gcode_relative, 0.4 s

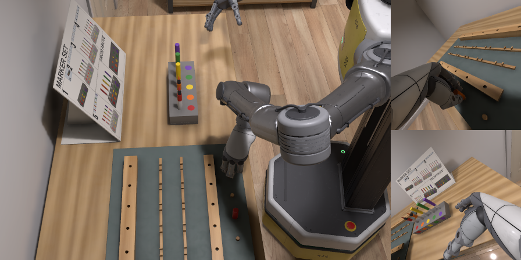R 526 -186 139, -2 90 -43, 91 -16 -38, 104, tips 9 -10 133, 25 112 135, 6 113 135, -11 113 131. L 449 376 57, 0 1 -100, -25 -97 -1, 7, tips 17 -39 135, 26 -62 136, 6 -63 135, -11 -43 68. Base. Camera 460 1104 1145, 8 -62 -78, -99 -13 0

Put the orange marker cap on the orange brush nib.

T2 G91 G1 X22.5 Y-31.2 Z54.9 A-0.1 B-0.1 C-10.5 S0.0
T2 M100 (thumb) 0.4 -1.1 -0.1
T2 M100 (ring) 0.0 -1.0 -3.9
